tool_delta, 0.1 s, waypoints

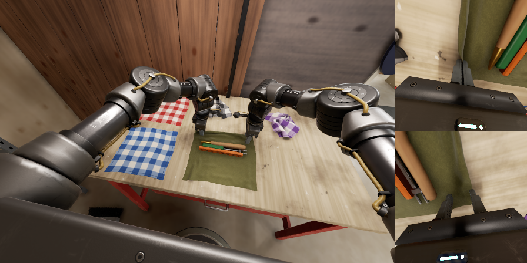R 256 615 467, 0 100 0, 18 -1 98, 40. L 22 618 505, 0 100 0, -18 0 -98, 2. Base. Camera 1452, 0 77 64, 100 0 0

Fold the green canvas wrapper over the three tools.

R500500504500500499500 L499499501502499501498 B500500500
